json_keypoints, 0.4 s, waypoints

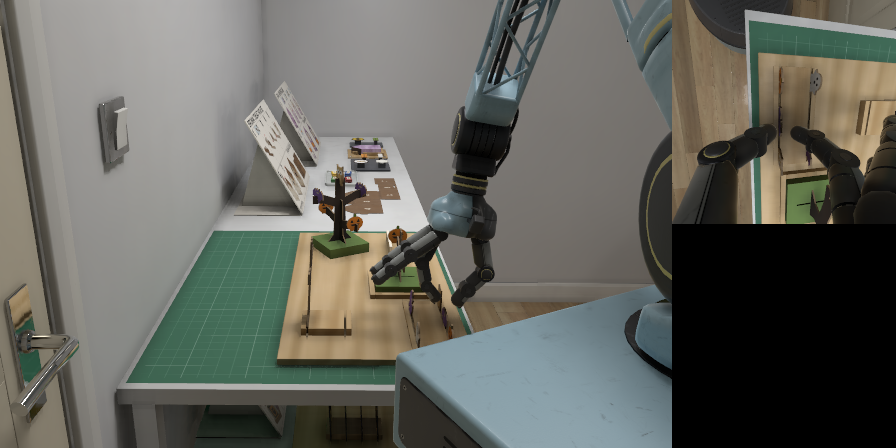R 627 -161 77, -7 22 -97, 47 87 16, 17, tips 0 -22 176, 30 124 157, 0 19 178, -30 124 157. Camera -169 453 538, 85 -42 -32, -45 -90 0
{"arm": {"points": [635.9, -188.1, 193.4, 618.2, -177.2, 73.8, 635.8, -145.0, 79.9], "thumb": [0.0, -21.6, 175.7], "index": [30.3, 124.3, 157.2], "middle": [0.0, 18.9, 177.8], "ring": [-30.3, 124.2, 157.3]}}

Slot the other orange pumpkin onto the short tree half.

{"arm": {"points": [596.8, -166.9, 208.5, 579.2, -156.1, 88.9, 596.9, -123.8, 95.0], "thumb": [0.0, -21.5, 175.7], "index": [30.3, 124.0, 157.4], "middle": [0.0, 19.3, 177.8], "ring": [-30.3, 124.0, 157.5]}}
